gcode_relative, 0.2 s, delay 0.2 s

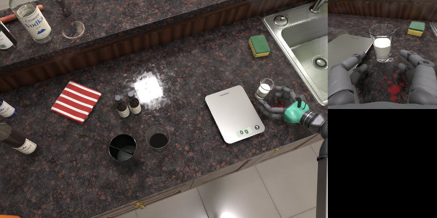R 1010 -461 40, 86 29 -42, 32 -95 0, 76, tips 18 -46 147, 18 47 147, -18 47 147, -18 -47 147. Camera 709 58 952, 40 -11 -91, -33 -94 -4

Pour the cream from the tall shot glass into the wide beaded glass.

G91 G1 X13.4 Y4.4 Z0.0 A0.0 B0.0 C0.4 S62.4
M100 (thumb) 0.0 2.7 0.0
M100 (index) 0.0 -3.0 0.0
M100 (middle) 0.0 -3.0 0.0
M100 (ring) 0.0 3.0 0.0
